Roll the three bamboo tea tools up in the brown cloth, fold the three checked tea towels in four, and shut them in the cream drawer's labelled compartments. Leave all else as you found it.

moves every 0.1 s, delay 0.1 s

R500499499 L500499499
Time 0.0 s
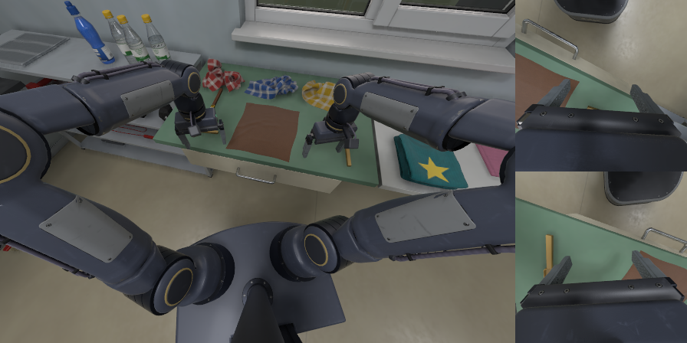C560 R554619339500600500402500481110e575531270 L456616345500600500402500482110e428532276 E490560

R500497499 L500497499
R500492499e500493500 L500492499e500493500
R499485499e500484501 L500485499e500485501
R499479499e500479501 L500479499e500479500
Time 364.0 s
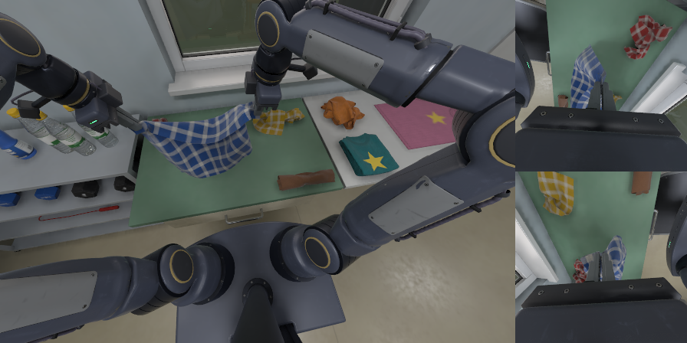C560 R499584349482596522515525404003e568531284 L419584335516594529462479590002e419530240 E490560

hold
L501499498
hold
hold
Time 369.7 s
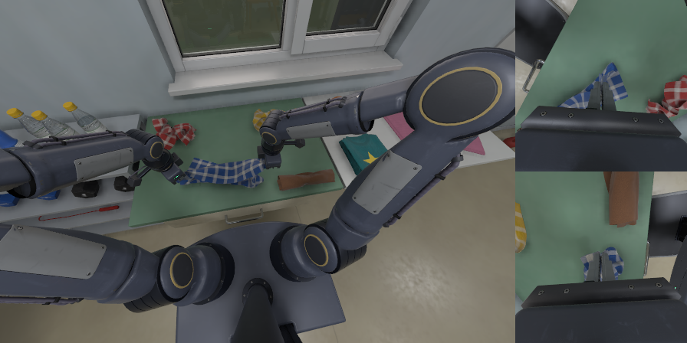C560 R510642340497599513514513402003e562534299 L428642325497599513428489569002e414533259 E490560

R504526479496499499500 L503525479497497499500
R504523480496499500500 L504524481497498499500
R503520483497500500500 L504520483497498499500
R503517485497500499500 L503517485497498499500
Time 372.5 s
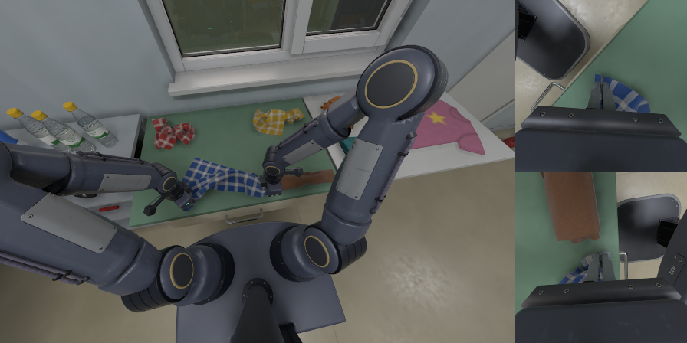C560 R513664323500600500515500401004e553539312 L431664308500600500423499564002e413537274 E490560

hold
hold
hold
hold
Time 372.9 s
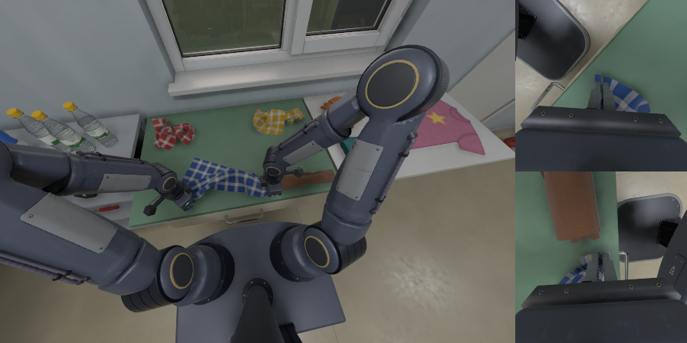C560 R513664323500600500515500401008e553539311 L431664308500600500423500564002e413537274 E490560

R501500500500500500509
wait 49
R500499499500500500507
hold
hold
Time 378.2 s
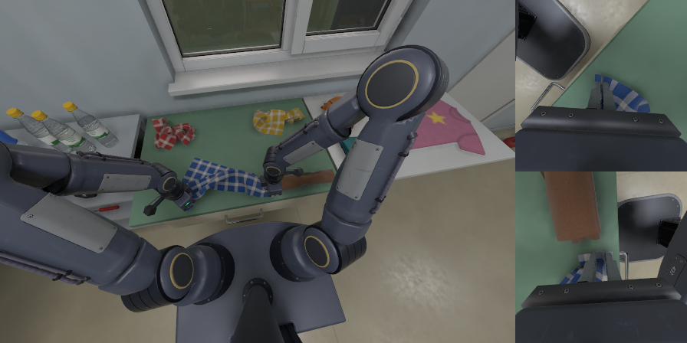C560 R513664323500600500515500401017e553539312 L431664308500600500423500564002e413537274 E490560

hold
hold
hold
R500500499500500500506
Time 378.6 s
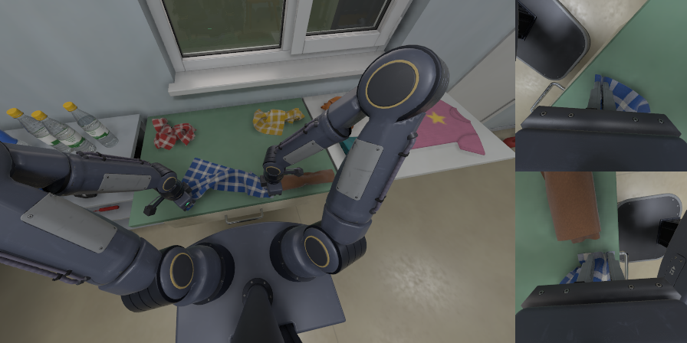C560 R513664323500600500515500401024e553539312 L431664308500600500423500564002e413537274 E490560

hold
hold
hold
R501497499500500500505
R501493499
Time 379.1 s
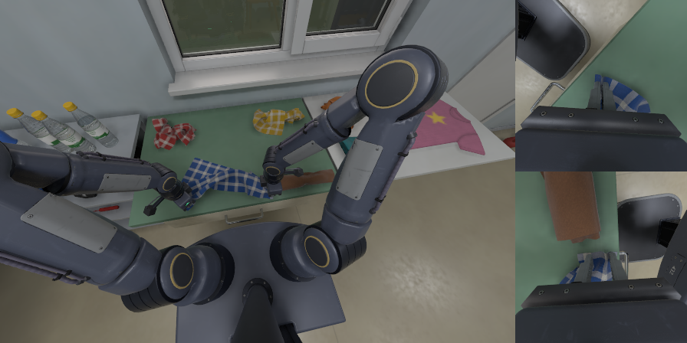C560 R513664323500600500515500401030e553539312 L431664308500600500423500564002e413537274 E490560

R500488499500500500503
R500482500
R500479500500500500504
R500479499
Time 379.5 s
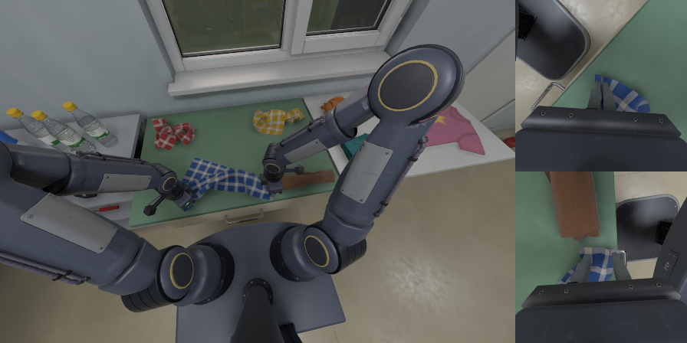C560 R513659323500600500515500401038e557537308 L431664308500600500423500564002e413537274 E490560

R499481501
R498482505
R496484511
R492484517500499500500
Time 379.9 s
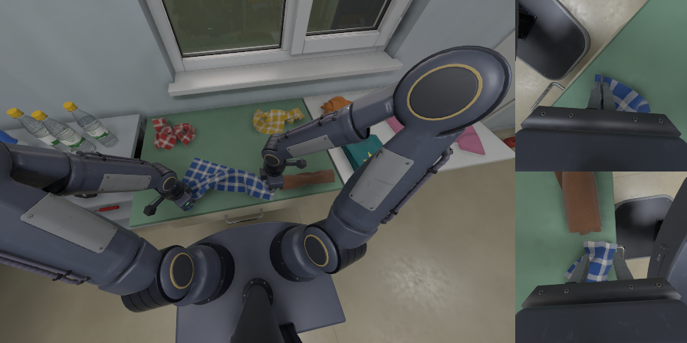C560 R512651324500600500515500401042e561535302 L431664308500600500423500564002e413537274 E490560

R490484521
R489485524500499500500
R488486525500498500500
R489487523
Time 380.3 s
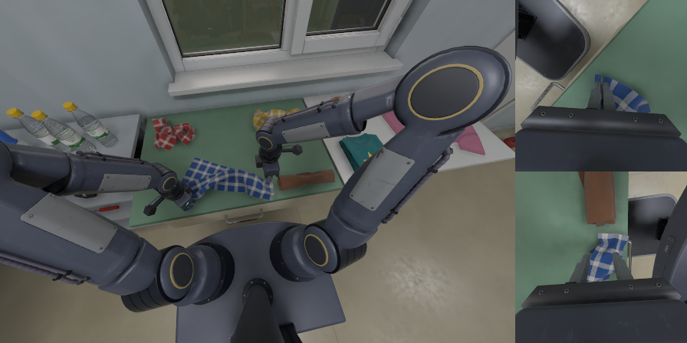C560 R508644333500600500516500401042e561535303 L431664308500600500423499564002e413537274 E490560

R491490519
R493492514
R496495509501499500500
hold
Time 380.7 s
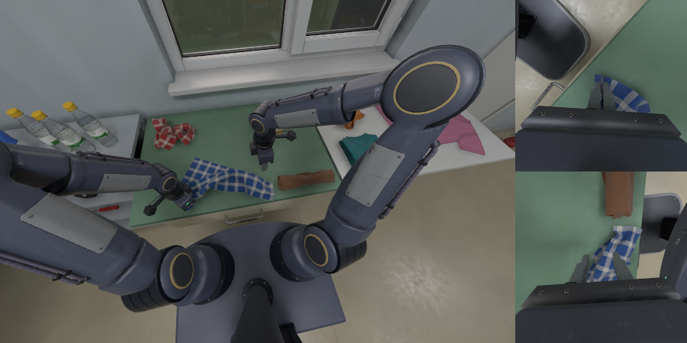C560 R504640341500600500518499402042e559537307 L431664307500600500423499564002e413537274 E490560

hold
hold
R493500501500497501500
R484501503500493500500
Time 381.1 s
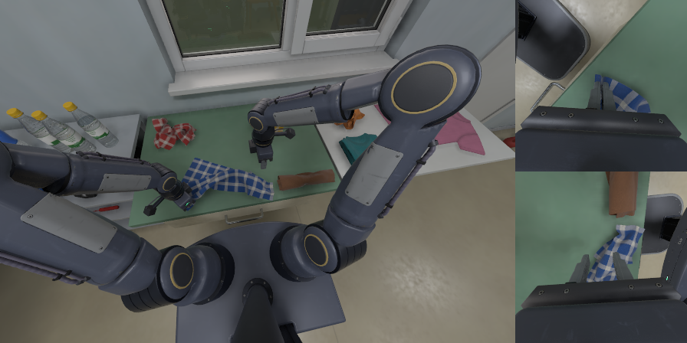C560 R503639343500600500519500402042e558537307 L431664308500600500423499564002e413537274 E490560

R476502505500489500500
R471502506500486500500
R467502508500484500500
R464503509500483500500
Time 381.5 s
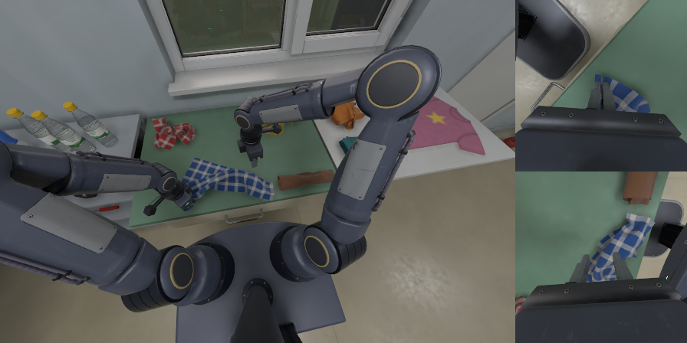C560 R492640345500600500536500407042e553540313 L431664308500600500423499564002e413537274 E490560

R460504509500482500500
R459504510500481501500
R459504510500481501500
R461504509501482500500
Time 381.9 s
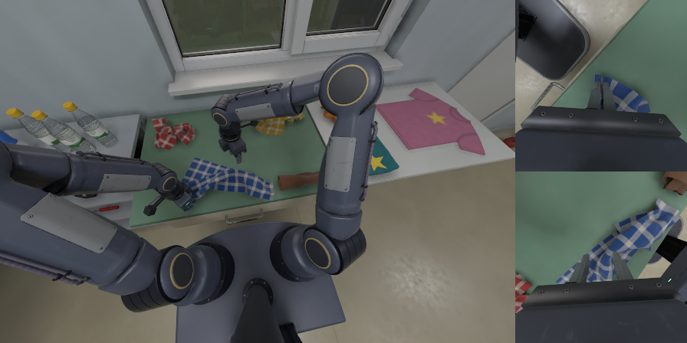C560 R475642350500600499560499420042e541547322 L431664307500600500423499564002e413537274 E490560

R463505509501484500500
R465505508500485501500
R468506508500486501500
R469508508501486500500
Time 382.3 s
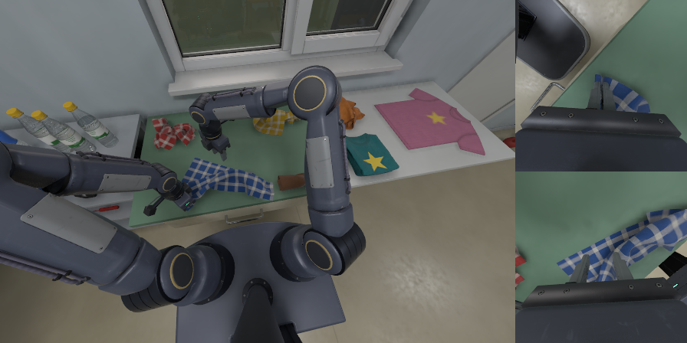C560 R459644353500600499577500437042e529555328 L431664307500600500423499564002e413537273 E490560

R468511509501486500500
R468512509500486501500
R469513508500487501500
R471514507500488500500
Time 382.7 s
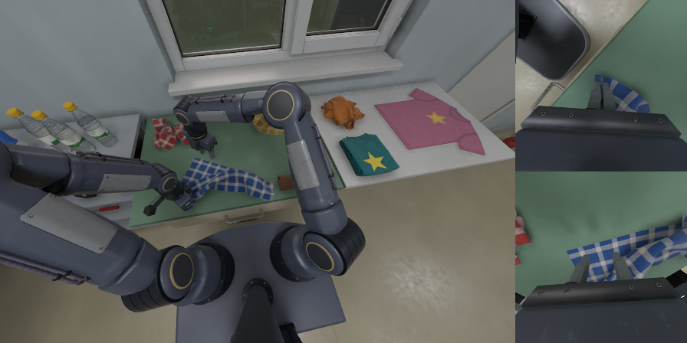C560 R445649357500600499589500455042e517565332 L431664307500600500423499564002e413537273 E490560

R474515507501489500500
R479515506501491501500
R487513503501495501500
R493512502500497500500
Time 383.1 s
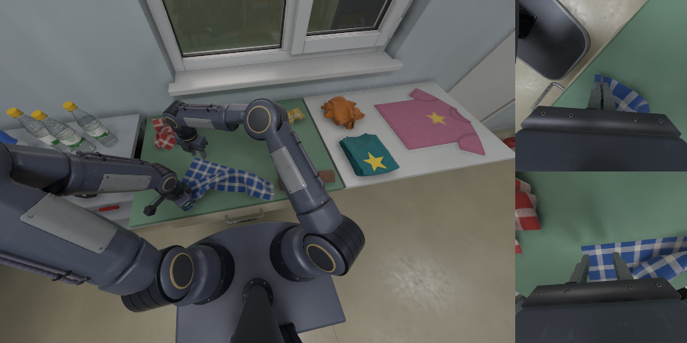C560 R434656360500600500595500468042e505576332 L431664307500600500423500564002e413537273 E490560

R497511501
R499511500
R501509500
R501509499
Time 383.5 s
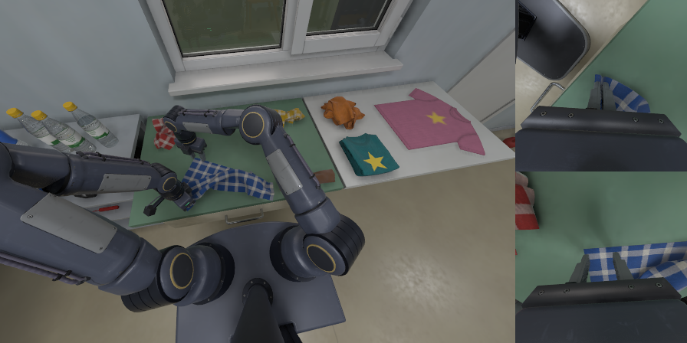C560 R433661361501600500595499470042e502580332 L431664307500600500423500564002e413537273 E490560

R501508499
R501507499
R501505500
R501504500
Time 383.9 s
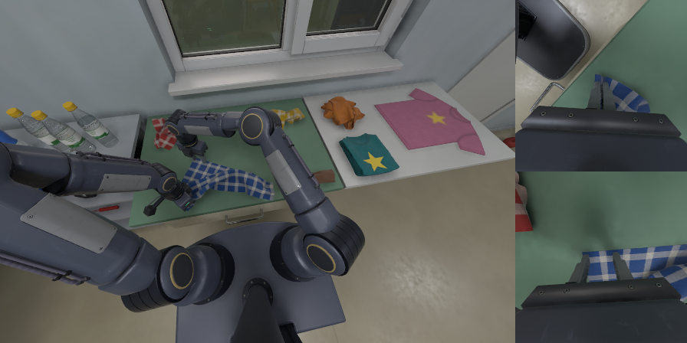C560 R433665361501600500595499470042e502582333 L431664307500600500423500564002e413537273 E490560

R501503499
R501502499
R501502499
hold
hold
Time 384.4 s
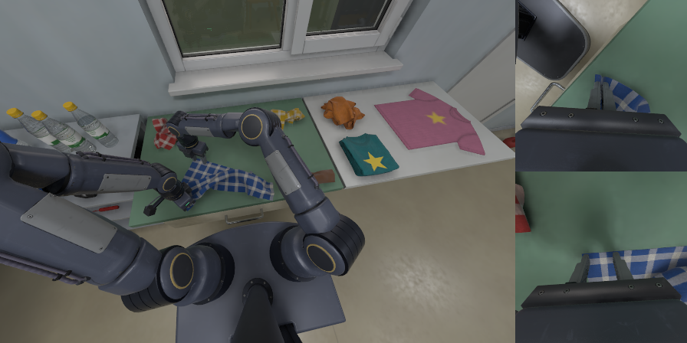C560 R433666361500600500595500470042e502583333 L431664307500600500423500564002e413537274 E490560

R502502499500500500494
R503502499
R504502498500500500492
R504502498500500500492
R504502498
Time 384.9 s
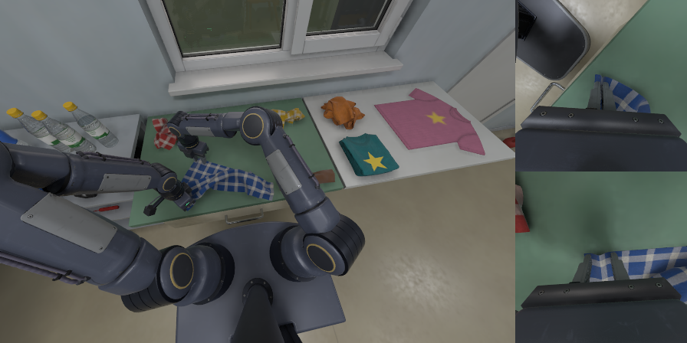C560 R433666361500600500595500470029e502582333 L431664307500600500423500564002e413537274 E490560

R504502499500500500496
R504502499e503503503
R504502498500500500497
R504502498
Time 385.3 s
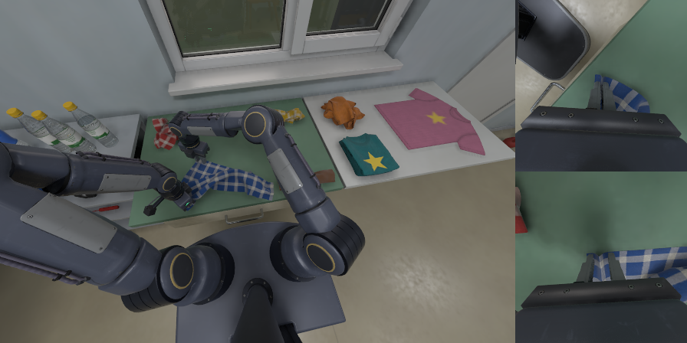C560 R434666361500600500595500470022e504582334 L431664307500600500423500564002e413537274 E490560

R503502498500499500496
R504502498
R504502498500500500496
R504502498
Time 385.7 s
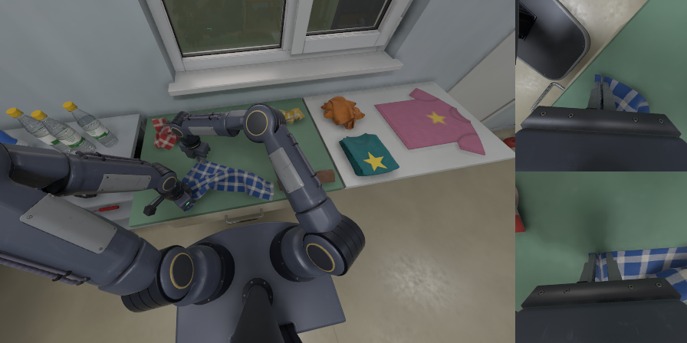C560 R435666360499600500595501470014e505581334 L431664307500600500423500564002e413537273 E490560

R504502499500500499496
R504502499
R504502499500500500497
R504502498
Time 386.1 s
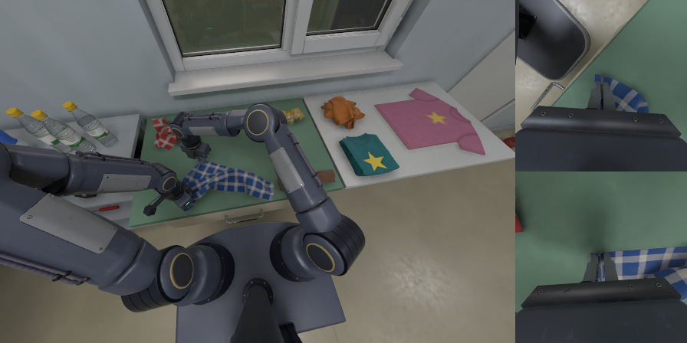C560 R436666360500600500595500470005e505580334 L431664307500600500423500564002e413537273 E490560

R504502498500500500497
R504502498
R504502499
R504502499
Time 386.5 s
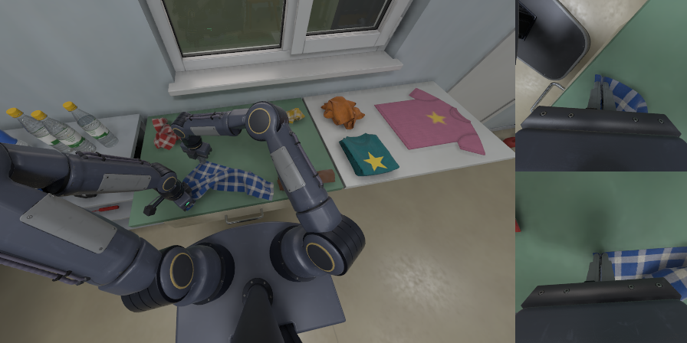C560 R437666359499600500595501470002e506580334 L431664307500600500423500564002e413537273 E490560

hold
hold
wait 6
R503498499 L500497500500502500500
R505493499500501499500 L498493501500505500500
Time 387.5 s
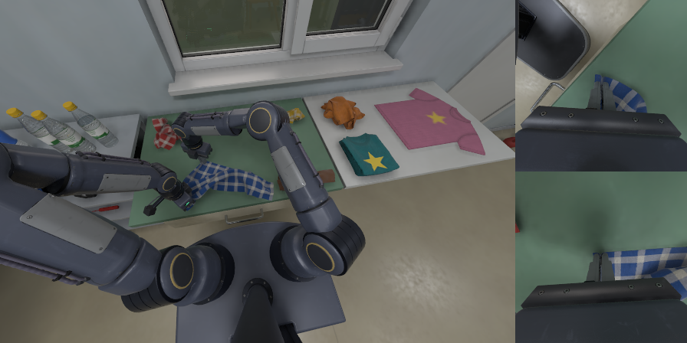C560 R437666359499600500595501470002e507579335 L431664307500600500423500564002e413537273 E490560

R506487499 L497490502500508500500
R506483499500501500500 L497488502499509500500
R507481500500502501500 L497486502500510500500
R507479500500503501500 L497484504500511500500
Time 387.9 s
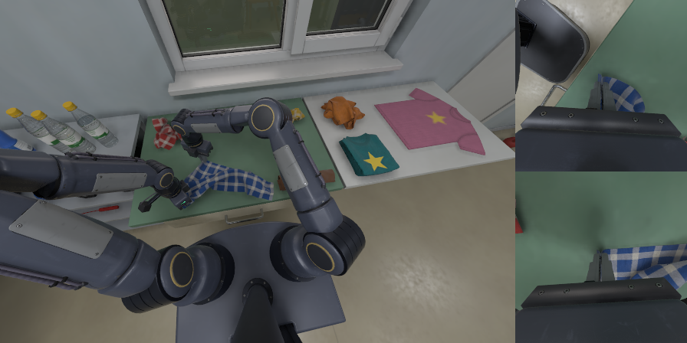C560 R439661359500600500595500469002e508576334 L430660308500600500430500572002e412536269 E490560

R508477501500503500500 L498481505500511500500
R509474503500503501500 L498478507500512501500
R510472504501505502500 L498474508501512502500
R511469505501506503500 L499470510501512503500
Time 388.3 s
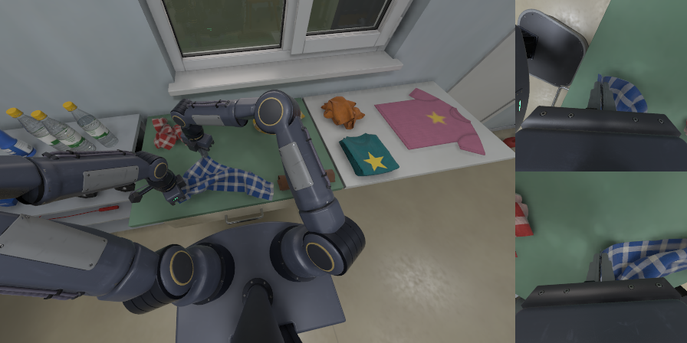C560 R442652360499600500594501465002e513570333 L428652311499600500443500582002e413534262 E490560

R512467506501506504500 L499466512501512504500
R513465508502507504500 L498465514501512504500
R513465508502508504500 L498464514502512504500
R513464508502508504500 L498463515502513505500
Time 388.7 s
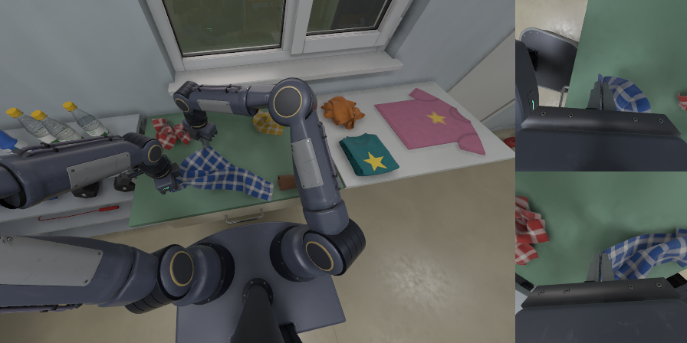C560 R447638363494600503590507456002e520562331 L427638316495600502459496591002e415532254 E490560

R513464508502507504500 L498464515502512505500
R513465508502508504500 L498465515502512504500
R513466508502508504500 L498466515502512504500
R513467507503508503500e516489494 L498466515502512504500
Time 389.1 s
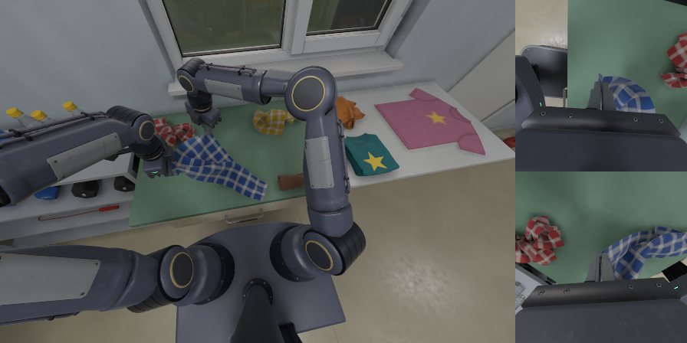C560 R452623367489599507583513446002e528555328 L426623323489599507477491597002e417531249 E490560

R514466507503509503500e515488493 L498466517503512504500
R514467507503509504500e513488491 L498467517503512504500
R514465508504509504500 L498466518503513505500
R514466507504509503500 L499467518503512504500
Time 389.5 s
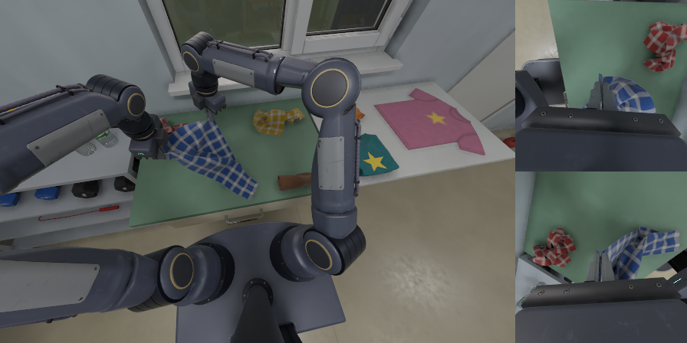C560 R458608371484598513575520437002e535549324 L424608330485598513496487599002e417531249 E490560

R513466507503509503500 L499467518503511504500
R512468507503508503500 L499468517503510504500
R511469507504508503500 L500469516504510504500
R511470506504507503500 L500471514504509503500
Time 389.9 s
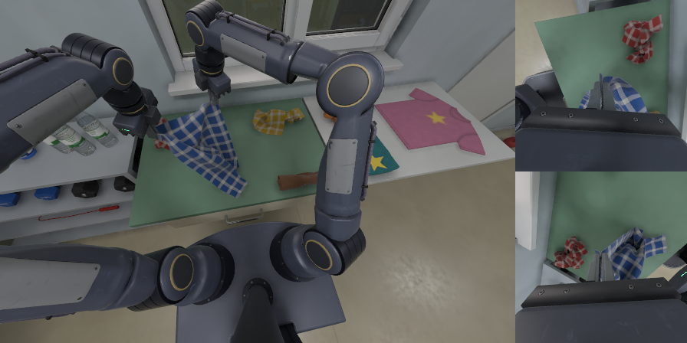C560 R463594374482596520565527429002e539545320 L423594338482596520514483598002e417531251 E490560

R510470506504506503500 L500471514503508503500
R509472506503506503500 L501471514503507503500
R508472506503506502500 L502471515504506503500
R508470506504505502500 L502470514504506503500
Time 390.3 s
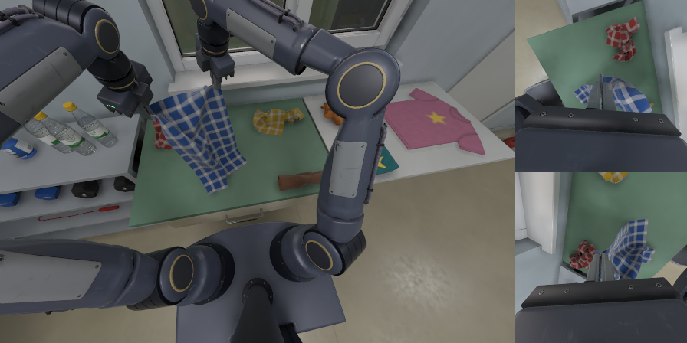C560 R467581377480594527556533424002e541542316 L423581345480594526526479594002e417531253 E490560

R507471506504505503500 L502472513504506503500
R507474506504505503500 L503474513504506503500
R506478504503504502500 L503478511503505502500
R504481503503503501500 L503482508502503502500
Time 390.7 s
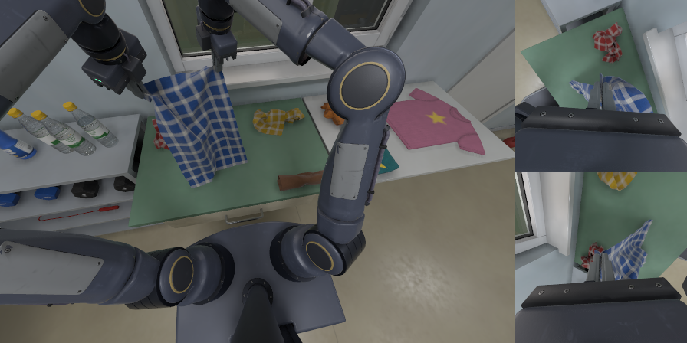C560 R470570380479592533549539422002e540540314 L424569351479592533536475590002e417532257 E490560

R503488502502502501500 L502488505502502501500
R502494500 L501494502
L500497500
L501499499500501501500
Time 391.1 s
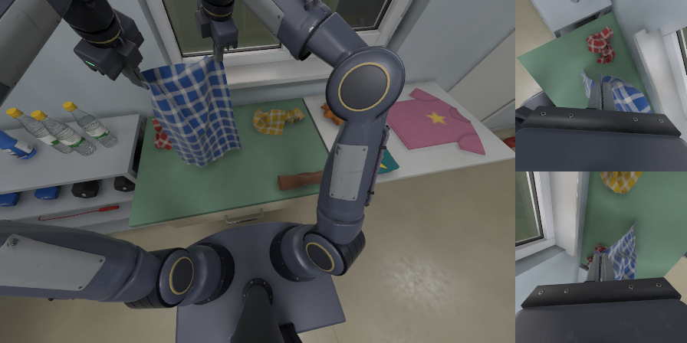C560 R471564381479591536546542422002e539540313 L425564354479591536539474588002e417532260 E490560

hold
hold
hold
hold
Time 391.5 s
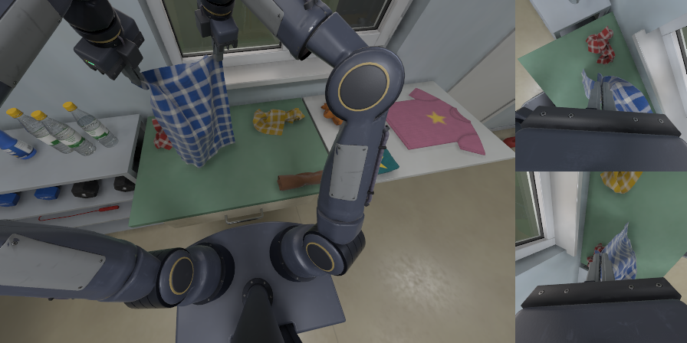C560 R471564381479591536546542422002e539540313 L425564354478591536540474588002e417532260 E490560

L500499499
hold
hold
hold
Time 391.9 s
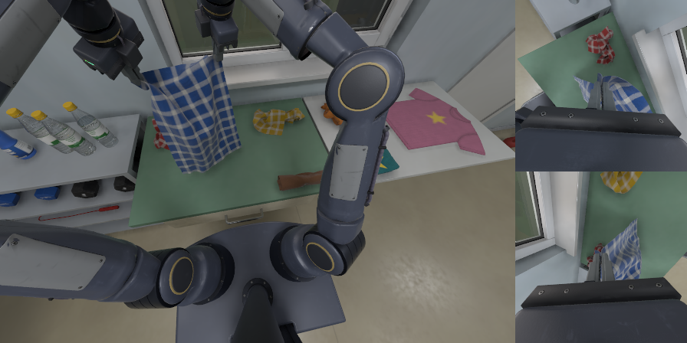C560 R471564381479591536546542422002e539540313 L424564354479591536540474588002e417532260 E490560

hold
hold
hold
hold
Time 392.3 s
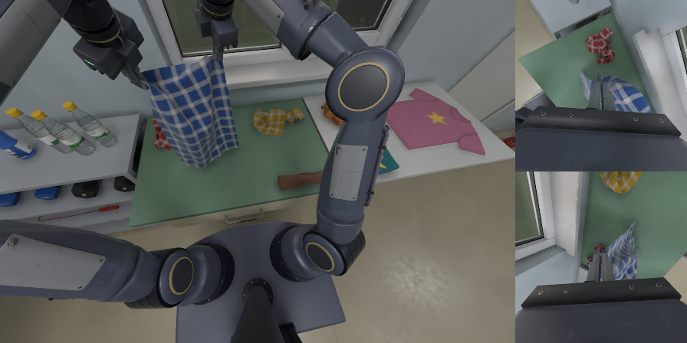C560 R471564381479591536546542422002e539540313 L424564354479591536540474588002e417532260 E490560

hold
hold
hold
hold
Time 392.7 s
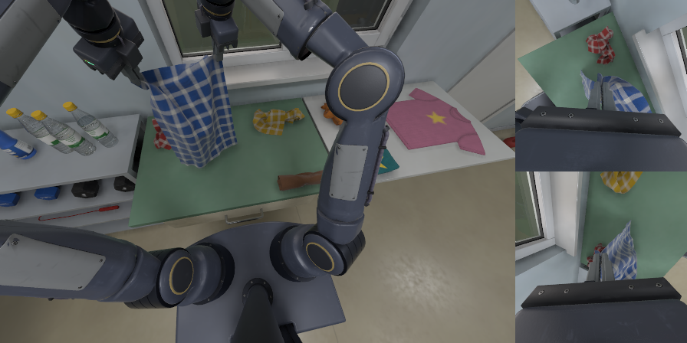C560 R471564381479591536546542422002e539540313 L424564354479591536540474588002e417532260 E490560

hold
hold
hold
hold
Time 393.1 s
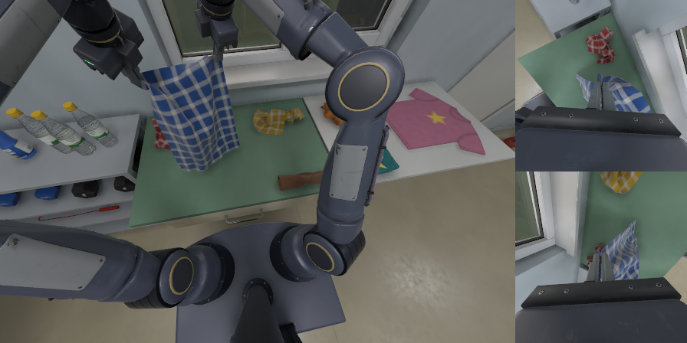C560 R471564381479591536546542422002e539540313 L424564354479591536540474588002e417532260 E490560

hold
hold
hold
hold
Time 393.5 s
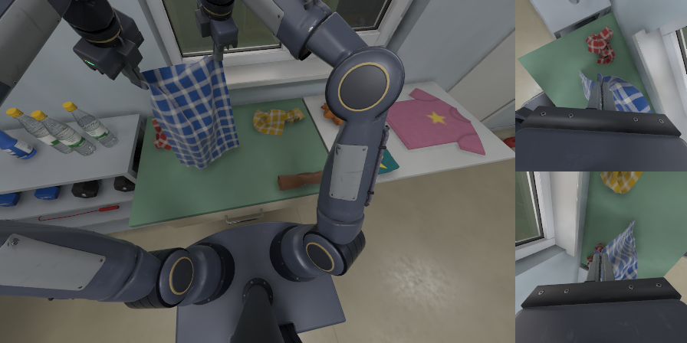C560 R471564381479591536546542422002e539540313 L424564354479591536540474588002e417532260 E490560

hold
hold
hold
hold
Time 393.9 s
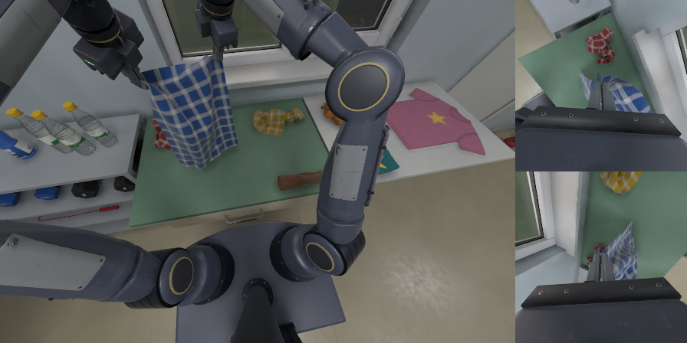C560 R471564381479591536546542422002e539540313 L424564354479591536540474588002e417532260 E490560

hold
hold
hold
hold
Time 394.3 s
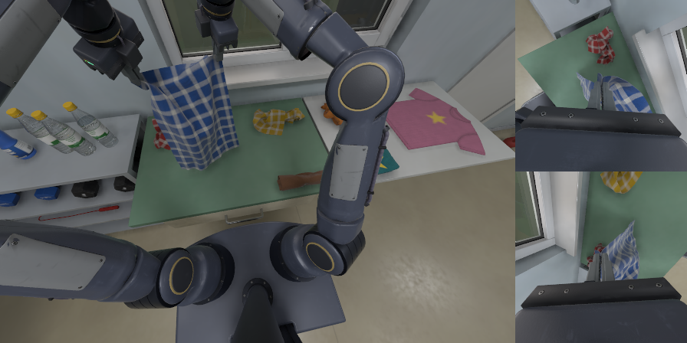C560 R471564381479591536546542422002e539540313 L424564354479591536540474588002e417532260 E490560

hold
hold
hold
hold
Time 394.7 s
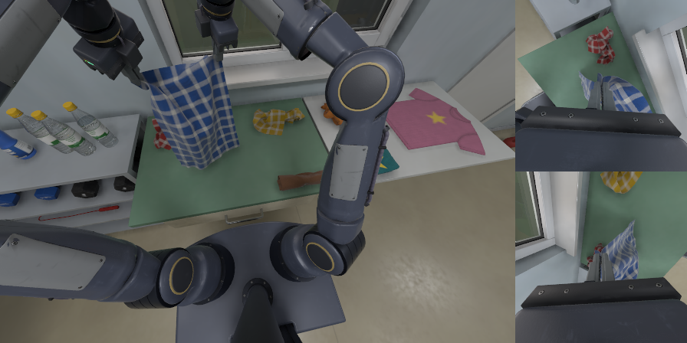C560 R471564381479591536546542422002e539540313 L424564354479591536540474588002e417532260 E490560

hold
hold
hold
hold
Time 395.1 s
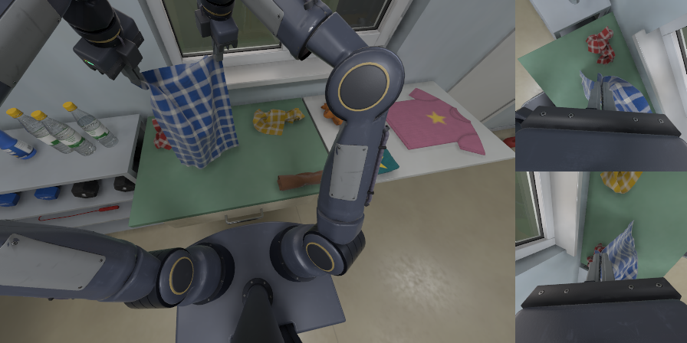C560 R471564381479591536546542422002e539540313 L424564354479591536540474588002e417532260 E490560

hold
hold
hold
hold
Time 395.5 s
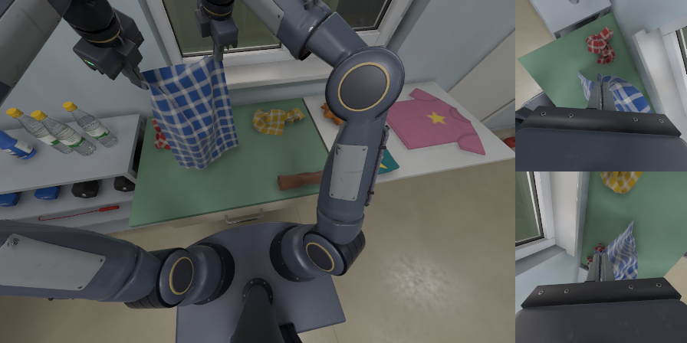C560 R471564381479591536546542422002e539540313 L424564354479591536540474588002e417532260 E490560

hold
hold
hold
hold
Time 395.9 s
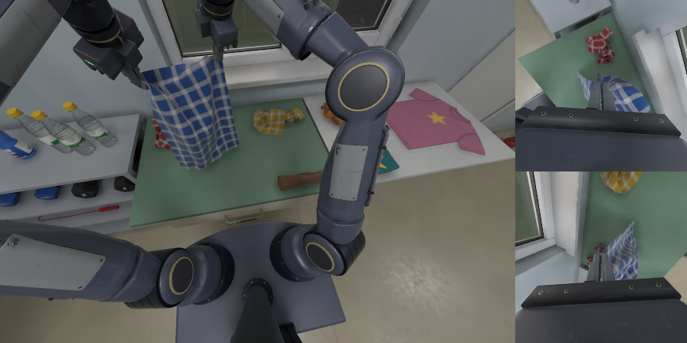C560 R471564381479591536546542422002e539540313 L424564354479591536540474588002e417532260 E490560

hold
hold
hold
hold
